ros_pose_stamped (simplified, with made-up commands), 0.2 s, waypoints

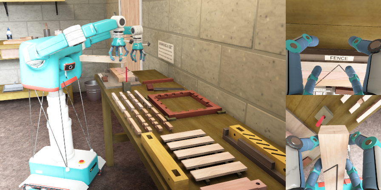R 503 -77 210, -2 -1 -100, -84 -54 2, 51, tips 0 -32 122, 32 0 122, 0 33 122, -32 0 122. L 512 330 129, 2 2 -100, 98 -20 1, 69, tips 0 41 123, 41 0 123, 0 -41 123, -41 0 123. Base. Camera 1034 -1607 508, -23 92 -31, 97 24 -2
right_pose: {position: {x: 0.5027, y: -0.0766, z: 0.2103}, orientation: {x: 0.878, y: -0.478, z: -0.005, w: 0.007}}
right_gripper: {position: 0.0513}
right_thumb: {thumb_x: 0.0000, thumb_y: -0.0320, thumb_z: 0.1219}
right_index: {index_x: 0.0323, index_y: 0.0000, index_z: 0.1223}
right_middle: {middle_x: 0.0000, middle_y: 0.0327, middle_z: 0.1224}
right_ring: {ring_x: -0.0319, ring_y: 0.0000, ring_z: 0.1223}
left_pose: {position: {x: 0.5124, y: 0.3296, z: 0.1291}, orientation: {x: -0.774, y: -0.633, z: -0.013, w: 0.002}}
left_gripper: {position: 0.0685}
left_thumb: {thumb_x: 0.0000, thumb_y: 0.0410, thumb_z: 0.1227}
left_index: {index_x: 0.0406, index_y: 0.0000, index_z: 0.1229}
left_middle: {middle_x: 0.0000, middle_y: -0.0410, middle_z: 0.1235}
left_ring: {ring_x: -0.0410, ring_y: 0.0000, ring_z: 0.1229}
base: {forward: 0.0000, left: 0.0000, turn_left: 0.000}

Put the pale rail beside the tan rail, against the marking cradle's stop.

right_pose: {position: {x: 0.4898, y: -0.0525, z: 0.2118}, orientation: {x: 0.785, y: -0.620, z: -0.013, w: 0.013}}
right_gripper: {position: 0.0365}
right_thumb: {thumb_x: 0.0000, thumb_y: -0.0059, thumb_z: 0.1107}
right_index: {index_x: -0.0067, index_y: -0.0040, index_z: 0.1014}
right_middle: {middle_x: 0.0010, middle_y: -0.0073, middle_z: 0.0965}
right_ring: {ring_x: 0.0082, ring_y: -0.0040, ring_z: 0.0944}
left_pose: {position: {x: 0.5254, y: 0.3393, z: 0.1326}, orientation: {x: -0.725, y: -0.688, z: -0.003, w: 0.001}}
left_gripper: {position: 0.0681}
left_thumb: {thumb_x: 0.0000, thumb_y: 0.0409, thumb_z: 0.1229}
left_index: {index_x: 0.0413, index_y: 0.0000, index_z: 0.1230}
left_middle: {middle_x: 0.0000, middle_y: -0.0411, middle_z: 0.1235}
left_ring: {ring_x: -0.0411, ring_y: 0.0000, ring_z: 0.1228}
base: {forward: -0.0001, left: 0.0000, turn_left: 0.000}
